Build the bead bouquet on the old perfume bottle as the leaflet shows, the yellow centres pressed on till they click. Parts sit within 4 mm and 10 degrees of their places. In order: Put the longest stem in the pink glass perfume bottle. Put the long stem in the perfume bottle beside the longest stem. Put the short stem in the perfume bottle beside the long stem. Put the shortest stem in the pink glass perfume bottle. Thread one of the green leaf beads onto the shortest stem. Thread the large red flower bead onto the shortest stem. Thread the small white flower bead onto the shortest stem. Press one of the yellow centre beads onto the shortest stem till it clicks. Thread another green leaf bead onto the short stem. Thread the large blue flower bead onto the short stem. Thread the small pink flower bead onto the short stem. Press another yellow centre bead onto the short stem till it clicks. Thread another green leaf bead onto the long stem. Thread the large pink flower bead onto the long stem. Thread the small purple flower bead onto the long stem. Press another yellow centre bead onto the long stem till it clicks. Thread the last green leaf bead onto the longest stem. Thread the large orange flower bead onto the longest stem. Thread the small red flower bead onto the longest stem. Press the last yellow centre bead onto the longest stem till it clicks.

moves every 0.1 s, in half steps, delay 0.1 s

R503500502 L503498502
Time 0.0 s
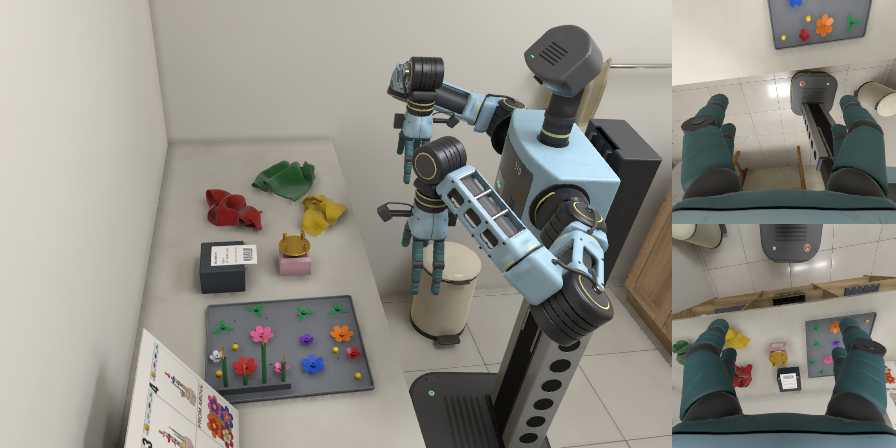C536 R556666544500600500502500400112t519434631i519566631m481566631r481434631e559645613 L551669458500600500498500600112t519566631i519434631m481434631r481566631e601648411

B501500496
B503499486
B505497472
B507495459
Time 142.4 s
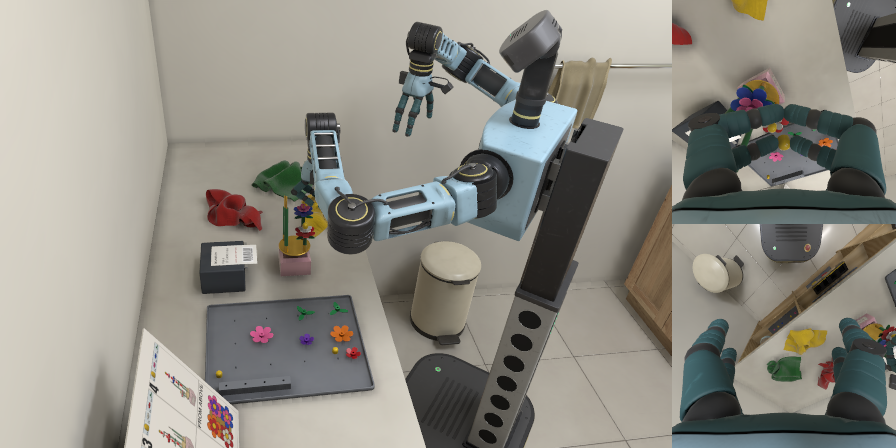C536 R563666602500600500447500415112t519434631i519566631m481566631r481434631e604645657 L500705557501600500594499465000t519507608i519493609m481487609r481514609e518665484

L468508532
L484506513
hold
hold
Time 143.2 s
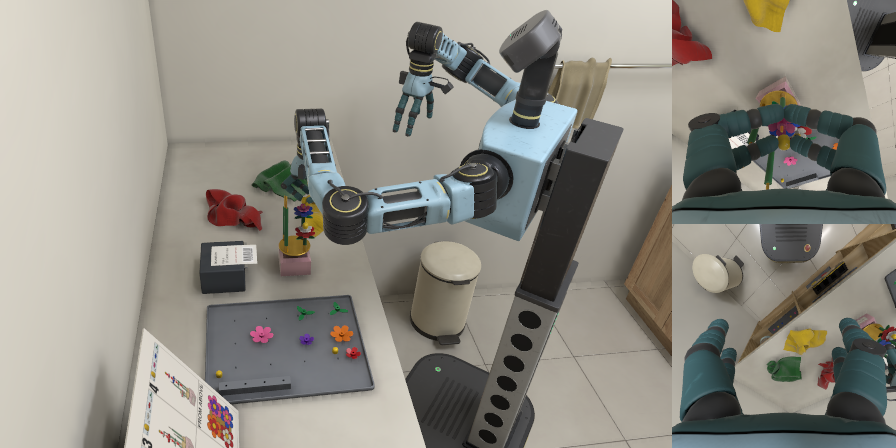C536 R563666602500600500447500415112t519434631i519566631m481566631r481434631e604645657 L496706561500600500593500463000t519507608i519493609m481487609r481514609e517665489

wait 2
L503502499
L502506501
L501508503
L501508503
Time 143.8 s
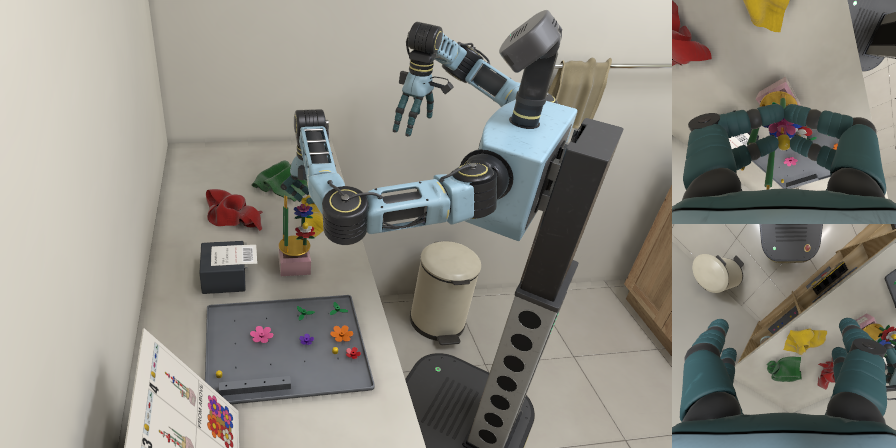C536 R563666602500600500447500415112t519434631i519566631m481566631r481434631e604645657 L495707561500600500593500463000t519507608i519493609m481487609r481514609e517666489

L502508501
L503510499
L503510499
L502508501
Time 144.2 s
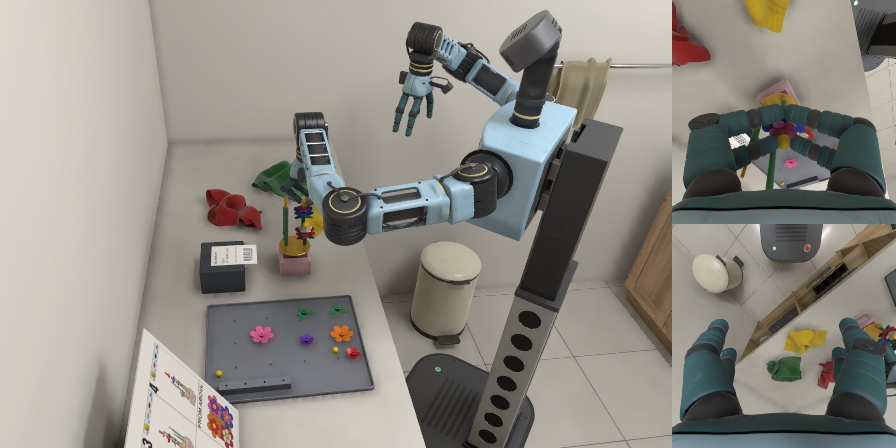C536 R563666602500600500447500415112t519434631i519566631m481566631r481434631e604645657 L495709561500600500593500463000t519507608i519493609m481487609r481514609e517666489

hold
hold
hold
Lt500498500i500502499m500503499r500497499
Lt500497498i500504497m500506497r500494497
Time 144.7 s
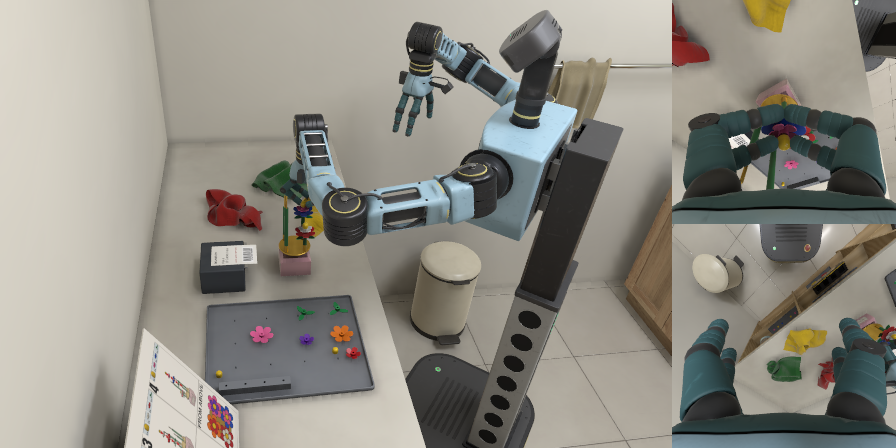C536 R563666602500600500447500415112t519434631i519566631m481566631r481434631e604645657 L495710561500600500593500463000t519507608i519493609m481487609r481514609e517667489

L503500499t500495497i500507495m500508495r500492495
Li500507495m500508495r500492495
L503502499
L502504501
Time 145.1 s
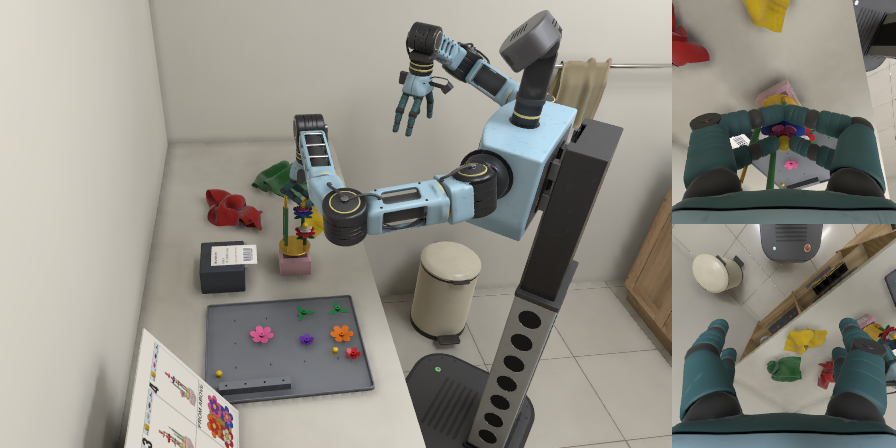C536 R563666602500600500447500415112t519434631i519566631m481566631r481434631e604645657 L495710561500600500593500463000t519505608i519494608m481489608r481512609e517667489

L502506501
L503506499
hold
hold
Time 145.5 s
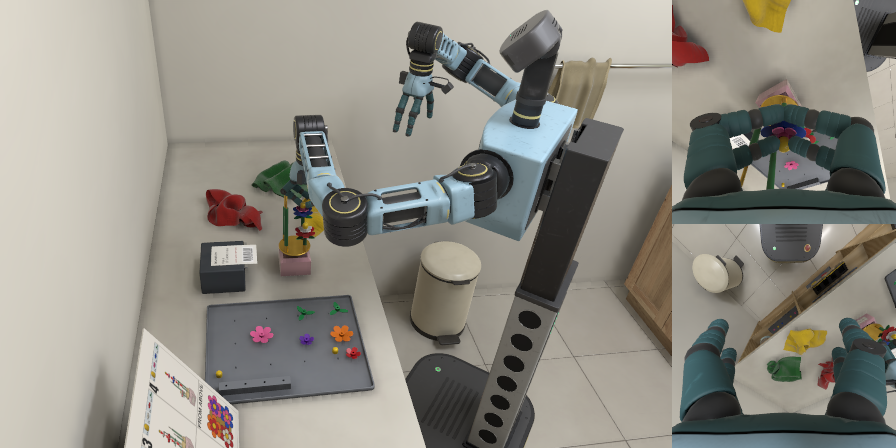C536 R564666602500600500447500415112t519434631i519566631m481566631r481434631e604645657 L495711562500600500593500463000t519505608i519494608m481489608r481512608e517667489

hold
hold
L502504501
L502506501
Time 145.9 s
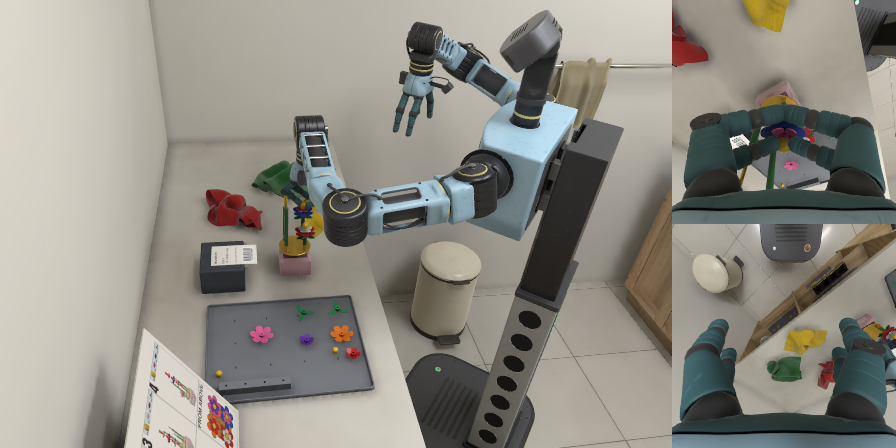C536 R564666602500600500447500415112t519434631i519566631m481566631r481434631e604645657 L495711561500600500593500463000t519505608i519494608m481489608r481512608e517667489

hold
L501506498
hold
L501504498
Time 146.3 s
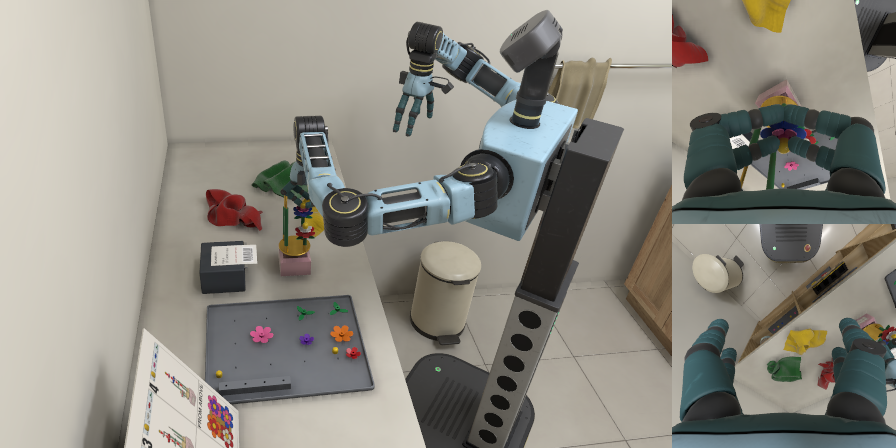C536 R564666602500600500447500415112t519434631i519566631m481566631r481434631e604645657 L495711562500600500593500463000t519505608i519494608m481489608r481511607e517667489

hold
hold
hold
Lt500497498i500505496r500494497
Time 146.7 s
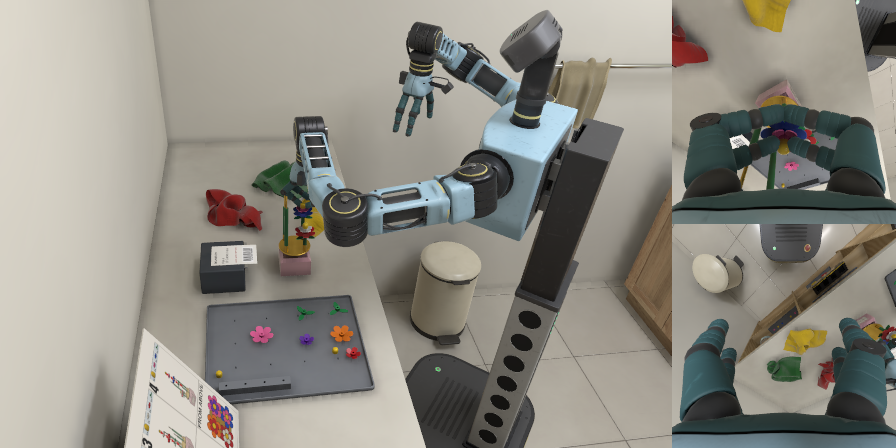C536 R564666602500600500447500415112t519434631i519566631m481566631r481434631e604645657 L495711562500600500593500463000t519505608i519494608m481489608r481511607e517667489

L501498498t500502499i500500498m500503498r500498499
L501482498t500508501i500493501m500497500r500503501
L503470499t500510501i500490501m500495501r500505502
L503472499t500509502m500495501r500505502
Lt500505501i500494501
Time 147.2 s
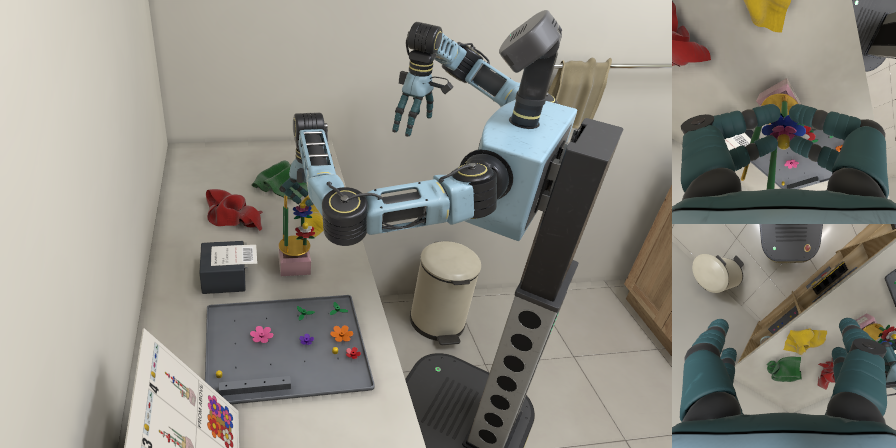C536 R563666602500600500447500415112t519434631i519566631m481566631r481434631e604645657 L495708561500600500593500463013t519515609i519486609m481484609r481515609e517666489

Lt500502500m500499500
hold
L503498499
L503496499
L508490496
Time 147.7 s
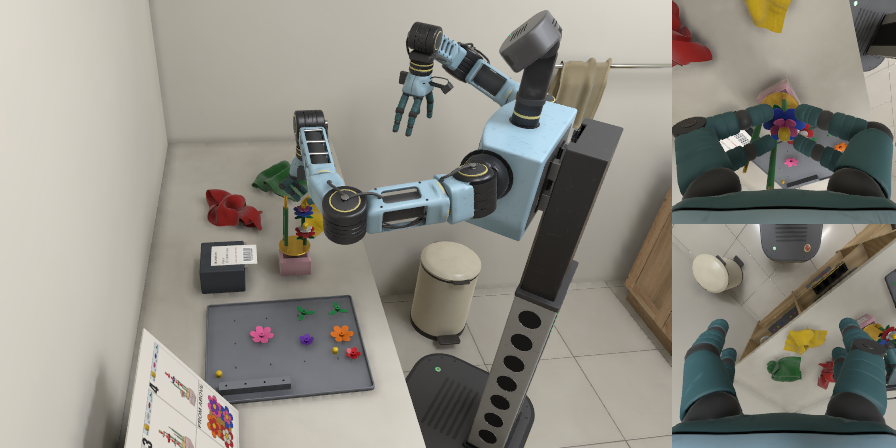C536 R563666602500600500447500415112t519434631i519566631m481566631r481434631e604645657 L495707561500600500593500463017t519517609i519483609m481483609r481517609e517666489

L517482490
L534482475500492500500
L547486460500482500500
L548498451500470500500
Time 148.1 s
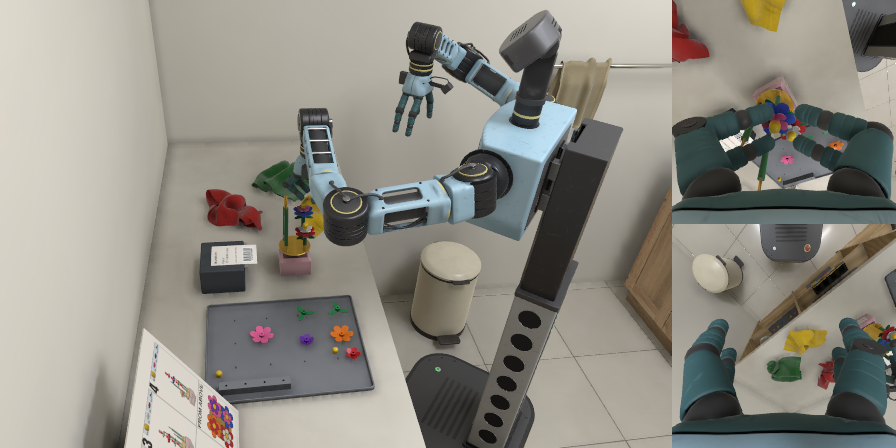C536 R563666602500600500447500415112t519434631i519566631m481566631r481434631e604645657 L500705558499600500595501467017t519517609i519483609m481483609r481517609e518665485

L542506449500462500500
L533514452498458499500
L527520453499456497500
L522522454499456497500
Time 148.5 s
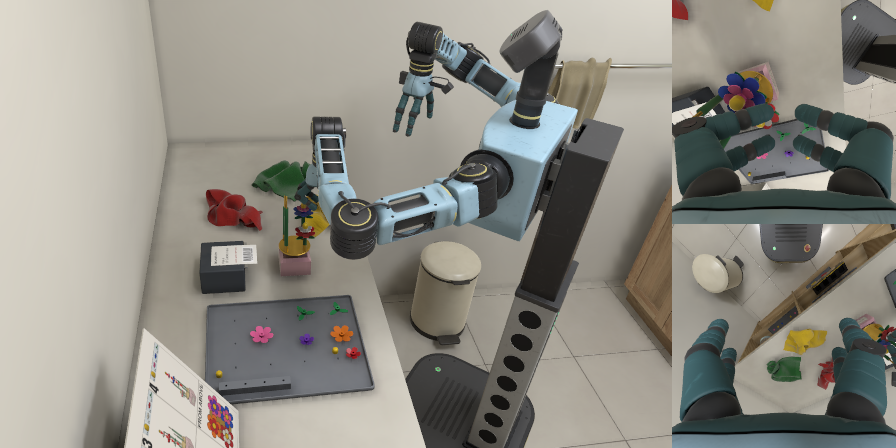C536 R563666602500600500447500415112t519434631i519566631m481566631r481434631e604645657 L506707549499600500600501492017t519517609i519483609m481483609r481517609e522665475

L518526452498456499500
L513526453500456500500
L508528452500456500500
L506530453500456500500
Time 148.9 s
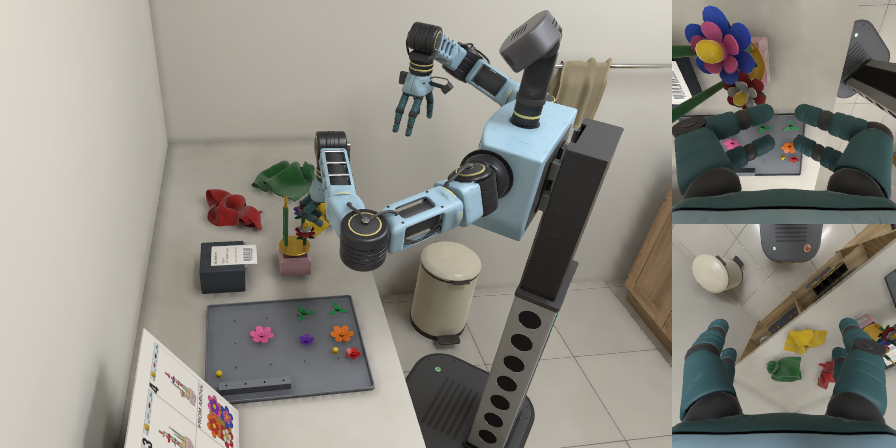C536 R563666602500600500447500415112t519434631i519566631m481566631r481434631e604645657 L508712540499600500598500519017t519517609i519483609m481483609r481517609e527665466

L503532453498456499500t500498500i500501500m500501500r500498500
L500532454500456500500t500498499i500503498m500503498r500497498
L498532457500456500500t500497500i500503500m500503500r500497500
L495532458500456500500t500498499i500503499m500503499r500497499
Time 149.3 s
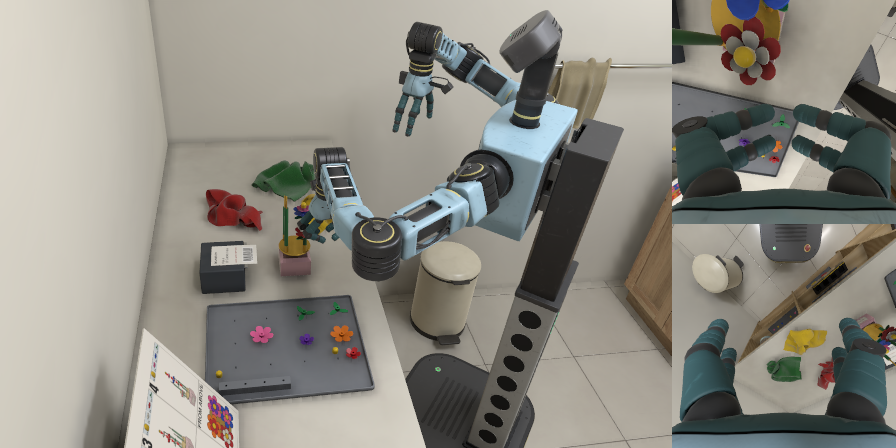C536 R563666602500600500447500415112t519434631i519566631m481566631r481434631e604645657 L508718532500600500589500546013t519515609i519485608m481485608r481515608e532663459

L494532459500456500500t500500501i500499501m500500501r500500501
L491534460500456500500t500498499i500503499m500503499r500497499
L488534460499456502500t500500501i500500501m500500501r500500501
L486536461499456502500
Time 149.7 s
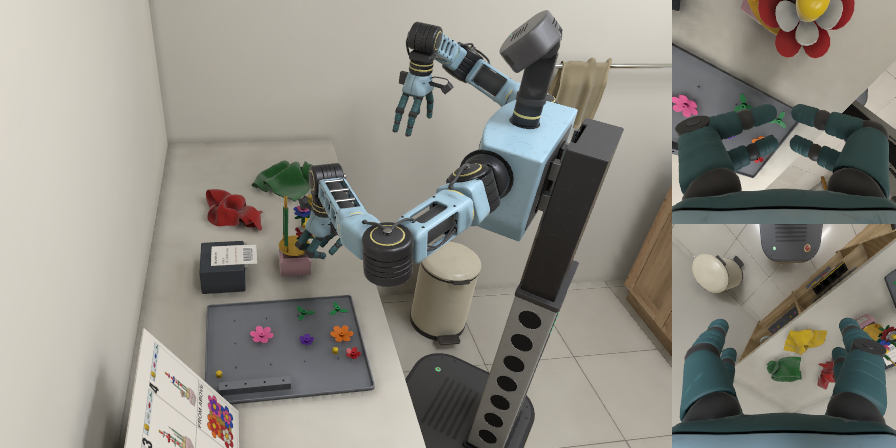C536 R563666602500600500447500415112t519434631i519566631m481566631r481434631e604645657 L506724524500600500573500569010t519513609i519487608m481487608r481513608e537662454

L484536463499456502500
L483536464500456500500
L481536465500456500500
L479536466500456500500
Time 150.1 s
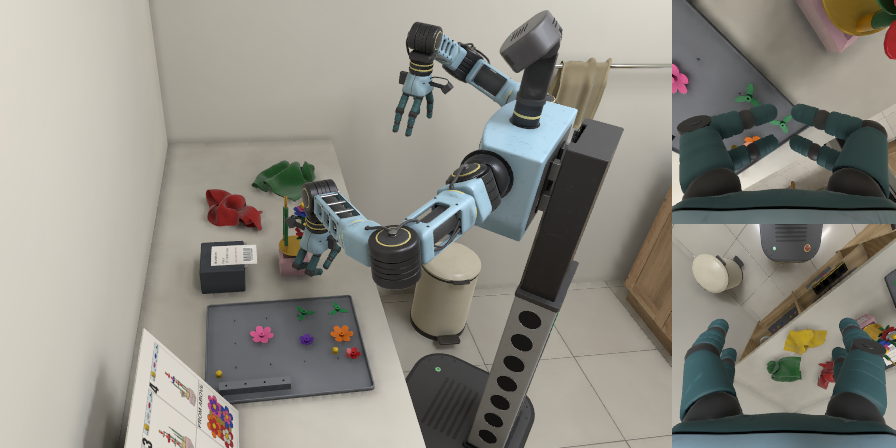C536 R563666602500600500447500415112t519434631i519566631m481566631r481434631e604645657 L502731518500600500551500586011t519514609i519486609m481486609r481514609e539661452

L479536466499456502500
L477536467499456502500
L477538467499458502500
L473542465500462500500
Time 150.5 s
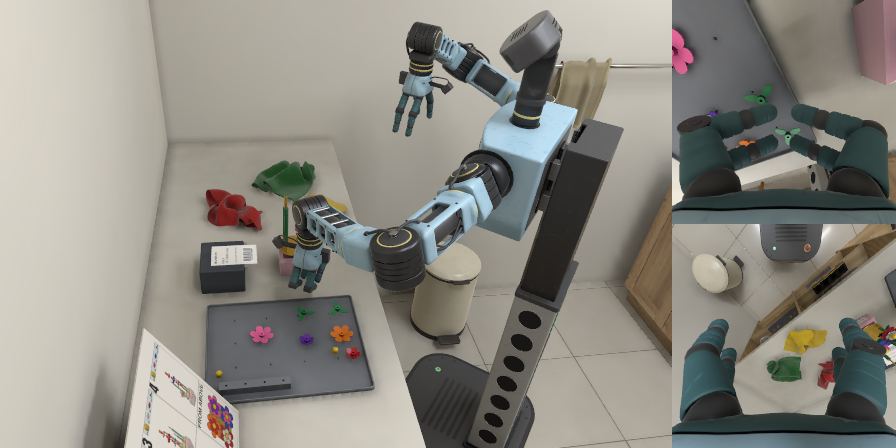C536 R563666602500600500447500415112t519434631i519566631m481566631r481434631e604645657 L498738511500600500525500597011t519514609i519486609m481486609r481514609e540661452

L472544464502470501500
L476538469501482503500
L481526478499492502500
L491512489499498502500
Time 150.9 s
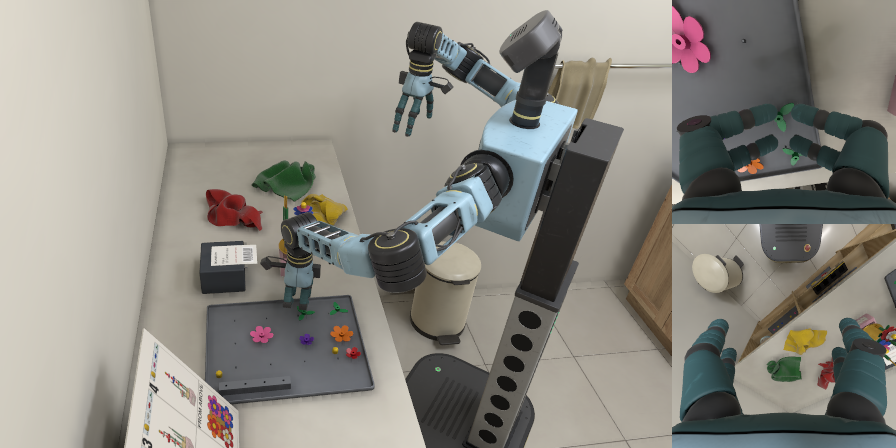C536 R563666602500600500447500415112t519434631i519566631m481566631r481434631e604645657 L493746506500600500512500599011t519514609i519486609m481486609r481514609e540662452

L498504496
hold
hold
L502516501
L502534501
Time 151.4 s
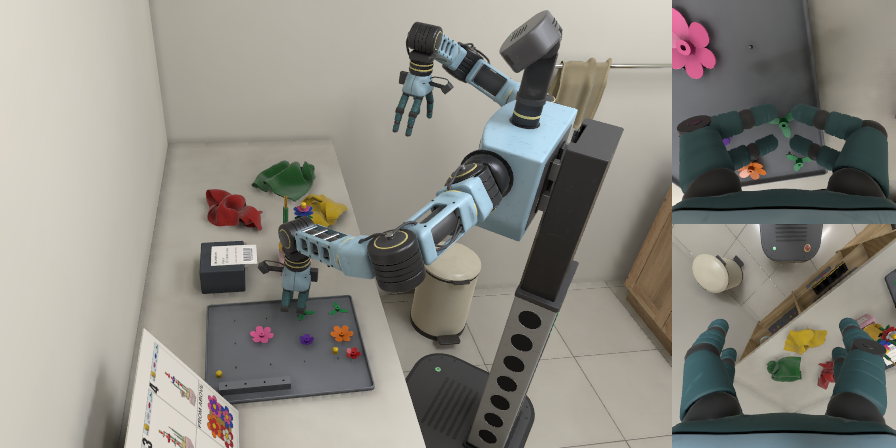C536 R563666602500600500447500415112t519434631i519566631m481566631r481434631e604645657 L492746505500600500512500599011t519514609i519486609m481486609r481514609e539663452

L502540501
L503530499
L503516499
hold
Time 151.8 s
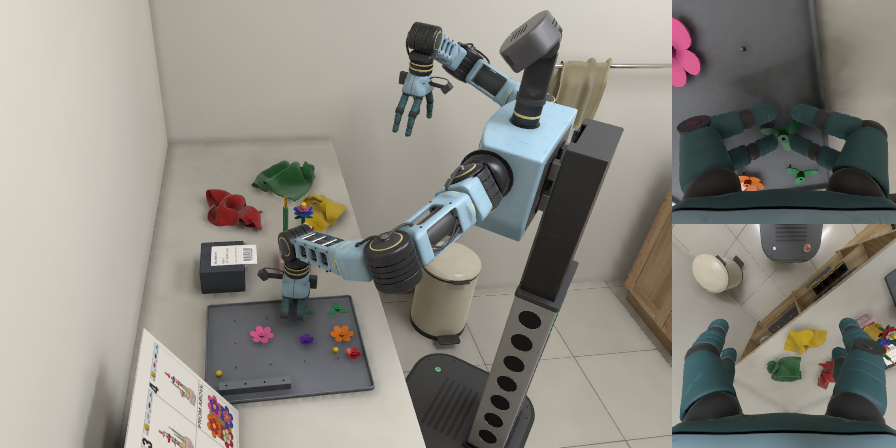C536 R563666602500600500447500415112t519434631i519566631m481566631r481434631e604645657 L492753505500600500512500599011t519514609i519486609m481486609r481514609e538665453

hold
Lt500495500i500505500m500505500r500495500
hold
Lt500495500i500505500m500503500r500499500
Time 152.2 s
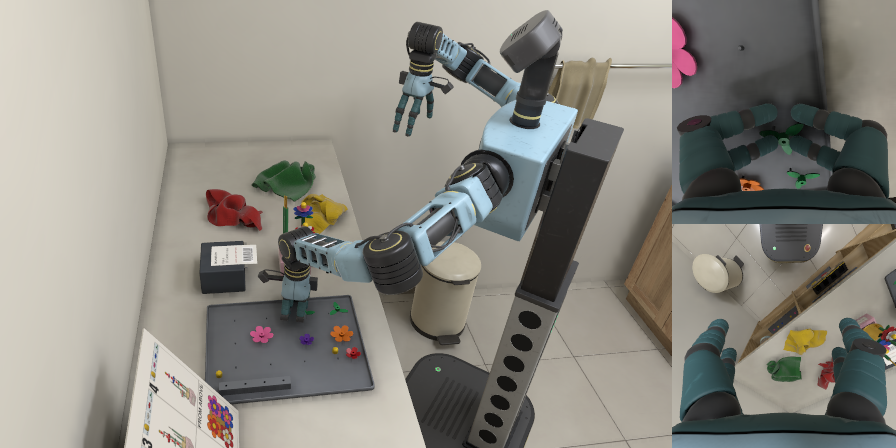C536 R563666602500600500447500415112t519434631i519566631m481566631r481434631e604645657 L492753505500600500512500599007t519511610i519488609m481488609r481512609e538665453

Lt500495500i500505500m500499500
Lt500495500i500505500m500499499r500501499
Lt500499499i500501499m500504498r500496498
Lt500499497i500503496m500507496r500493496
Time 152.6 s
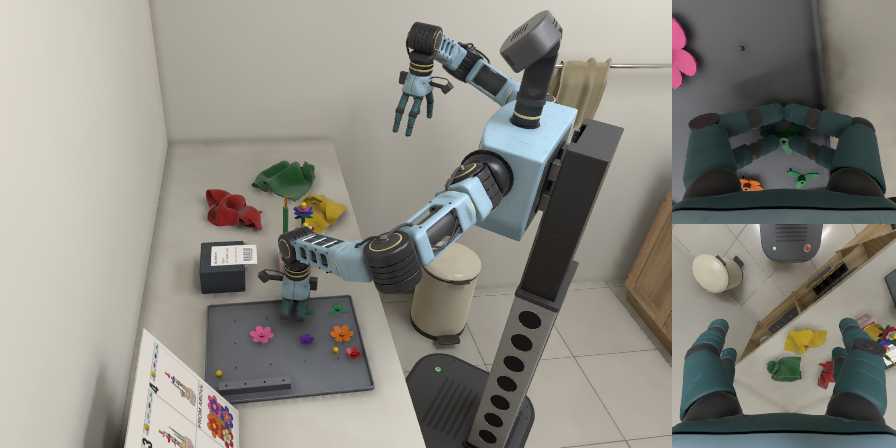C536 R563666602500600500447500415112t519434631i519566631m481566631r481434631e604645657 L492753505500600500512500599000t519506610i519493610m481488609r481513609e538665453

Lt500498496i500505495m500509495r500491495
hold
Lt500500499i500501499m500504498r500496498
Li500501499
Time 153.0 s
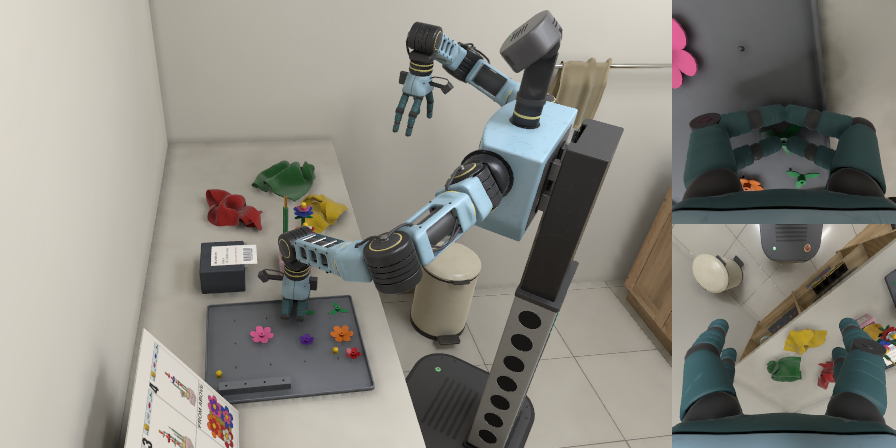C536 R564666602500600500447500415112t519434631i519566631m481566631r481434631e604645657 L492753505500600500512500599000t519506608i519494607m481491608r481509608e538665453

L503498499
L502488501
L498470503t500499500
L485444514500502500500m500503498
